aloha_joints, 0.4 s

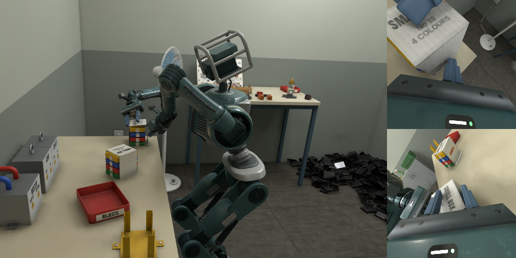R joints 80 70 -82 108 -31 54 -43, 430 -157 111, 4 93 -38, 85 -23 -47, 47. L joints 130 -5 -121 120 -130 30 102, 340 -153 46, 36 -57 -74, -84 -55 1, 0. Torso joints 257. Base. Camera 465 1372 641, -21 -92 -34, -98 20 6
[2.278, -0.089, -2.108, 2.091, -2.261, 0.524, 1.772, 0.00, 1.389, 1.230, -1.427, 1.883, -0.546, 0.934, -0.747, 0.43, 0.257, 0.000, 0.000, 0.000]

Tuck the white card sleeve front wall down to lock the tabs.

[2.272, -0.089, -2.109, 2.086, -2.261, 0.526, 1.767, 0.00, 1.383, 1.228, -1.428, 1.881, -0.546, 0.934, -0.753, 0.43, 0.257, 0.000, 0.000, 0.000]
